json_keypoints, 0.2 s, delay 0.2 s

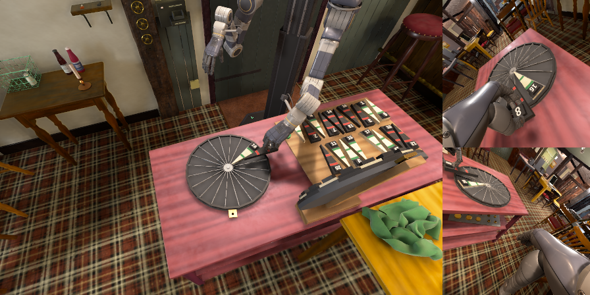R 335 -267 184, 0 0 -100, 100 0 0, 96, tips 15 -12 123, 21 106 124, 4 106 125, -13 107 122, -28 104 102. L 592 171 88, -2 2 -100, -82 57 3, 20, tips 15 -29 124, 24 -64 125, 6 -64 125, -10 -43 55, -22 -42 51. Base. Camera 1195 283 887, -49 -31 -82, -50 87 -3
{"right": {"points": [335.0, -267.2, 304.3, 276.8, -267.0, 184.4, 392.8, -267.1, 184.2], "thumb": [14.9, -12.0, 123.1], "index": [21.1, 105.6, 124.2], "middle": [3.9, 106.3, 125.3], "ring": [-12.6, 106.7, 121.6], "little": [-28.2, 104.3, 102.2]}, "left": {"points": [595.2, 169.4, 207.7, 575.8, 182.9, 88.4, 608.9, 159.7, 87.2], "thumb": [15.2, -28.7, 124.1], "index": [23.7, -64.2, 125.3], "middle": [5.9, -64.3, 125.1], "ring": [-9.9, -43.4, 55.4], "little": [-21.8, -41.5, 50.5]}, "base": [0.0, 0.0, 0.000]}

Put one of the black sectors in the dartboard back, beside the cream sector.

{"right": {"points": [334.6, -267.0, 304.4, 276.5, -266.9, 184.4, 392.5, -267.0, 184.4]}, "left": {"points": [600.2, 163.2, 197.9, 585.7, 174.4, 78.6, 606.1, 158.9, 77.5], "thumb": [17.2, -51.0, 116.5], "index": [22.2, -52.6, 122.2], "middle": [5.5, -53.6, 120.9], "ring": [-10.0, -43.6, 55.3], "little": [-21.4, -41.5, 50.4]}}
